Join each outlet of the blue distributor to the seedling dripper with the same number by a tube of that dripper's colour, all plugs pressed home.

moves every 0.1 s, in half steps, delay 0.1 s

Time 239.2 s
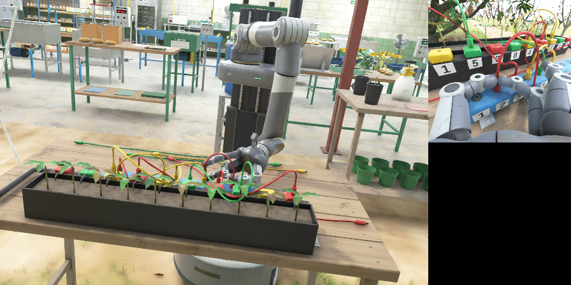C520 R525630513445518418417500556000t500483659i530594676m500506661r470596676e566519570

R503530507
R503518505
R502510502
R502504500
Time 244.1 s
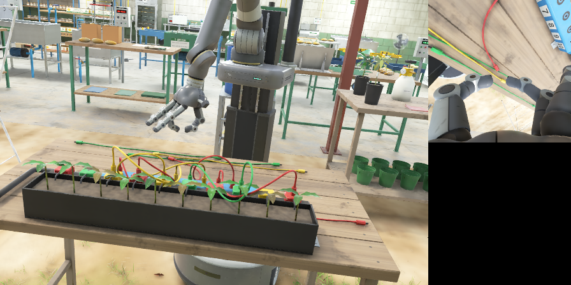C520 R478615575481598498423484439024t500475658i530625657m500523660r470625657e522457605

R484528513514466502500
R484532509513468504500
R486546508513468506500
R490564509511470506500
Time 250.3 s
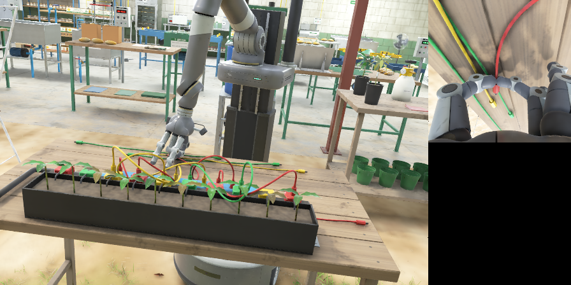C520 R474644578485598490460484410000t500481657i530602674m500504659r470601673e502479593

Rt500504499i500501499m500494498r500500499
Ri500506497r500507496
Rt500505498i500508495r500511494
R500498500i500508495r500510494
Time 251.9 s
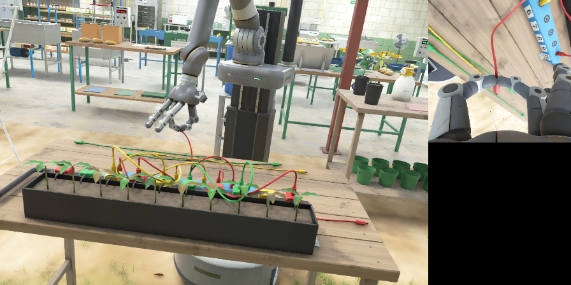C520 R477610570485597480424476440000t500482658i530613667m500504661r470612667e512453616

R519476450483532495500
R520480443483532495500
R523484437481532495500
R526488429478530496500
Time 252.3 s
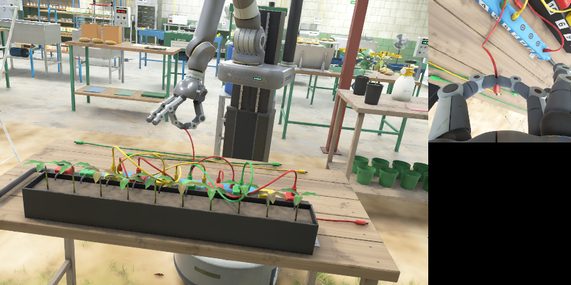C520 R481605558482594472410473465000t500482658i530613667m500504661r470612667e517452615

R529490424476528496500
R530492422475528494500
R528492422473526493500
R528490422471522493500
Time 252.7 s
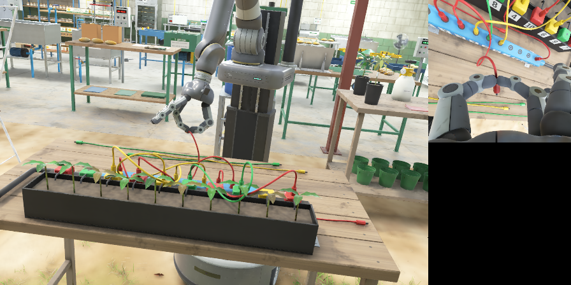C520 R487603541479589460404473491000t500482658i530613667m500504661r470612667e522454609

R529490424468520495500
R529490424466518494500e496520475
R529492426466516494500e493524472
R527492427464514496500
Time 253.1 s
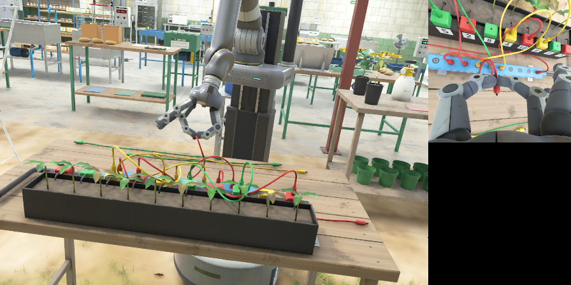C520 R493601524475579444403478511000t500482658i530613667m500504661r470612667e521458604

R526492429464514498500
R526492431462512498500
R526492431462510498500
R523492435462510498500
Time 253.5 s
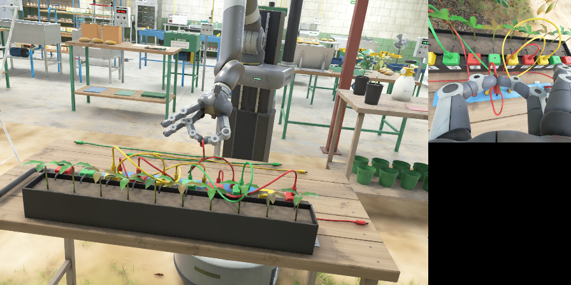C520 R499599508471562428405485526000t500482658i530613667m500504661r470612667e519466596

R523496437464510500500
R523500437464512500500
R523512437464510500500
R518534440467510502500
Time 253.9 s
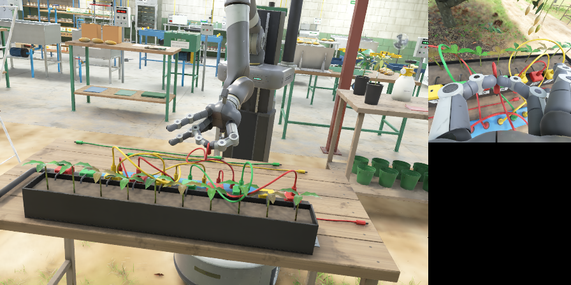C520 R504597493464542416407495537000t500482658i530613667m500504661r470612667e519479585

R512552451473508502500
R507556469486504502500
R500544486
R498522498
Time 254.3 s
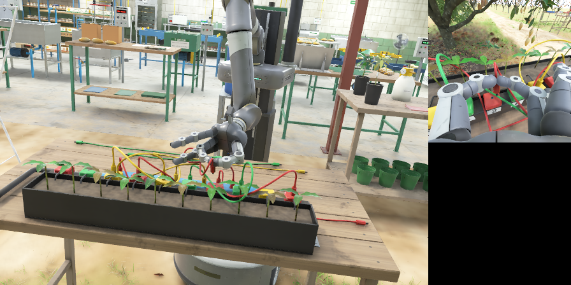C520 R506607484460528413409500542000t500482658i530613667m500504661r470612667e519496576

R500508500i500499500
Ri500497502r500497502
R500500500i500495503r500495503
Ri500495503r500494504
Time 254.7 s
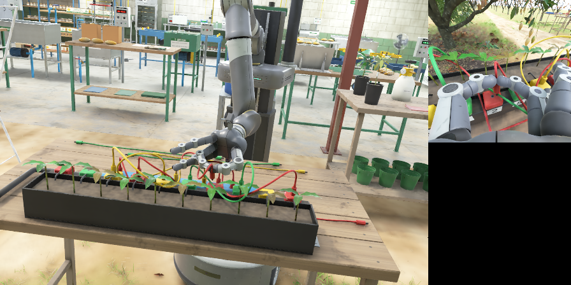C520 R506609483460528413409500542000t500482658i530611668m500504661r470611667e519497576

Ri500495503r500495503
R502500498
R509504495
R513506494
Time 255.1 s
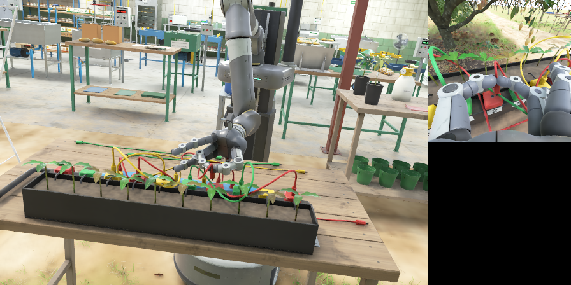C520 R507609483460528413409500542000t500482658i530606671m500504661r470606671e519498575

R511508494
R505508495
R500510498
R498510498
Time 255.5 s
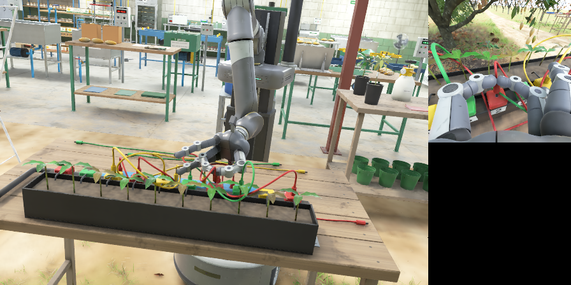C520 R508611482460528413409500542000t500482658i530605671m500504661r470605671e520500574

R497510495
R497510495
R498510498
R500512502i500501499r500501500
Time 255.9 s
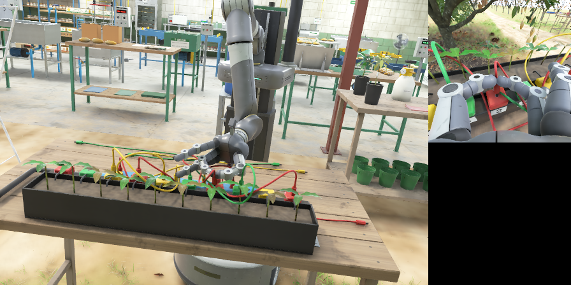C520 R508613481460528413409500542000t500482658i530605671m500504661r470605671e520501574

R502510513i500503498r500502499
R505510521i500504498r500503498
R508512524t500505498m500493496r500503498
R508512524t500506497m500492495r500502499
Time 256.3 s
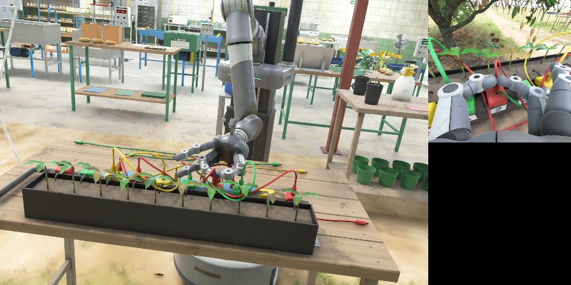C520 R509613483460528412409500542000t500482658i530609669m500504661r470608670e520501574

Ri500499500m500491494r500501500
R500512510t500507497i500498501r500498501
Ri500497502m500489493
Rt500508496i500497502r500497501
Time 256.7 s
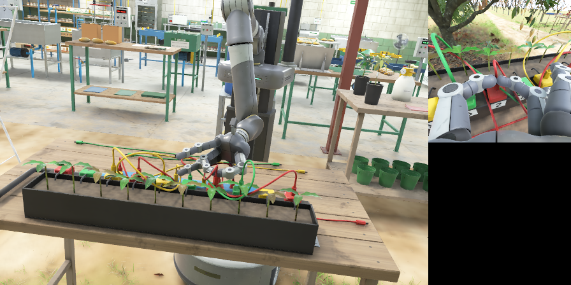C520 R509613485460527412409500541000t500482659i530608669m500504661r470608670e520501574

Ri500496502m500488492r500496502
R501514508t500509495i500496502m500487491r500495503
R502524511i500495502r500495503
R502534513t500510495i500495502m500486490r500495503
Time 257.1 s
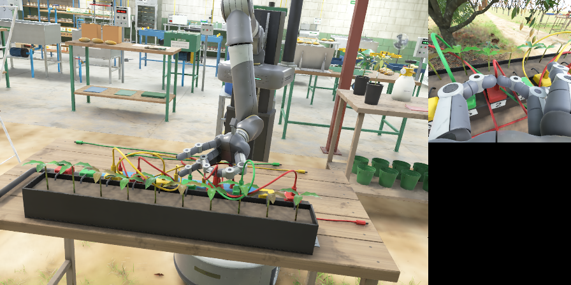C520 R510613485460527412409500541000t500482659i530602672m500504662r470602672e520502574

R502542514i500495503m500485490r500495503
R500548514
R500546512504502499500t500510495i500496502r500496502
R500548512
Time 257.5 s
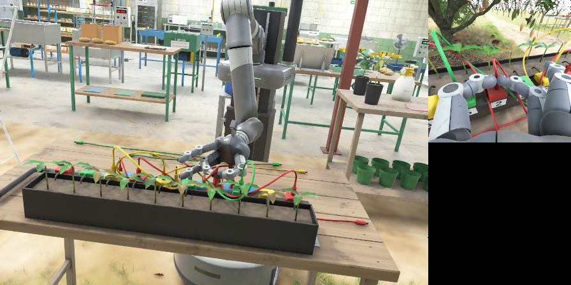C520 R510614485460525412409501541000t500482658i530597675m500505662r470598675e519504573

R498548510
R498544510
R499530506
R499518504i500499500r500498501
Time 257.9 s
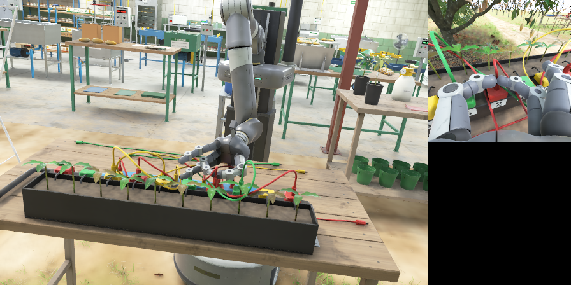C520 R509615485460526412409501541000t500482658i530595676m500505662r470597676e519504573

R500510502
R500506500
R500504500
hold
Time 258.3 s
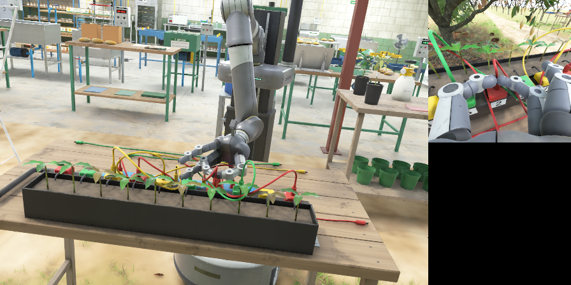C520 R509614485460528413409500542000t500482658i530594676m500505662r470595676e520502574

hold
Ri500502500m500486490r500500499
R500502500t500505497i500510496m500495494r500510495
Rt500497500i500518490m500509497r500517491
R501500504t500493501i500521487m500517498r500522486
R510494524t500492501i500518487m500518500r500519486
